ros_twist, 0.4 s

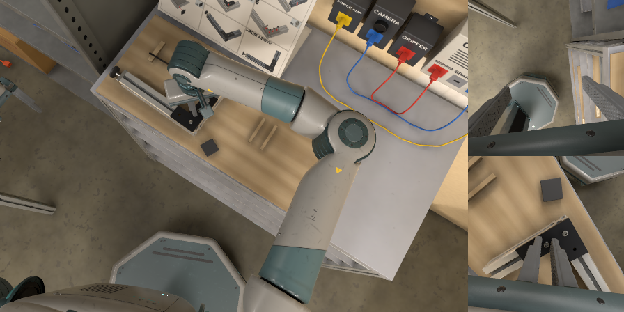R 581 -50 917, 0 0 -100, -39 92 0, 16. L 421 332 1040, 0 0 -100, 91 -42 0, 128. Base. Camera 240 -182 1867, 24 2 -97, 15 -99 1

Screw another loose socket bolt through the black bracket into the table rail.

right_twist: {linear: {x: 0.000, y: 0.002, z: -0.001}, angular: {x: 0.00, y: 0.00, z: 2.13}}
right_gripper: {position: 0.016}
left_twist: {linear: {x: 0.000, y: 0.000, z: 0.000}, angular: {x: 0.00, y: 0.00, z: 0.00}}
left_gripper: {position: 0.128}
cmd_vel: {linear: {x: 0.000, y: 0.000}, angular: {z: 0.000}}
